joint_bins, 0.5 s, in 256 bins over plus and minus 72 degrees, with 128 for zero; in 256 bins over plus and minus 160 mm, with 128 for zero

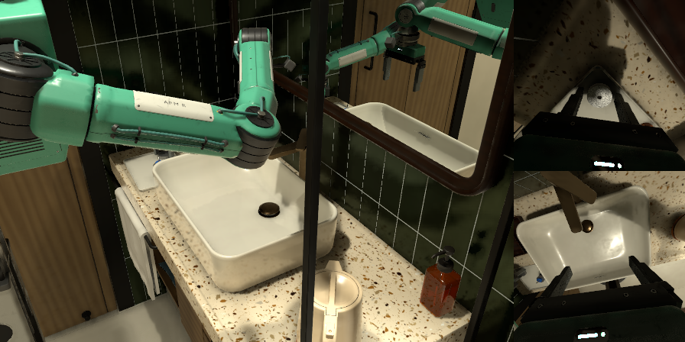R joints 69 8 -70 81 -114 102 -113, 607 45 1178, 0 0 -100, 0 -100 0, 110. L joints 4 36 4 68 36 -78 22, 455 598 833, 0 0 -100, 62 -78 0, 60. Torso joints 898. Base. Camera 138 -1040 1746, 33 78 -52, 91 -41 -3

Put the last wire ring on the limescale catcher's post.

128 128 128 128 128 128 128 255 128 128 128 128 128 128 128 97 128 128 128 128
